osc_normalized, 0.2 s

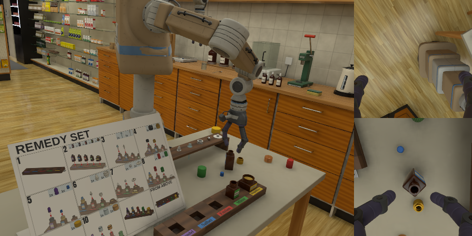R 298 -400 99, 0 0 -100, -32 95 0, 50, tips 0 -33 146, 0 33 146. L 345 323 418, 0 0 -100, 0 -100 0, 126, tips 0 75 146, 0 -74 147. Base. Camera -167 -1325 547, 24 91 -33, 97 -23 6

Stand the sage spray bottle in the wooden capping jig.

[-0.011, 0.002, 0.000, 0.000, 0.002, -0.486, 0.22, 0.000, 0.000, 0.000, 0.000, 0.000, 0.000, 0.000, 0.000, 0.000, 0.000, 0.000, 0.000, -1.00, 0.000, 0.000, 0.000, 0.000, 0.000, 0.000, 0.000, 0.000, 0.000]
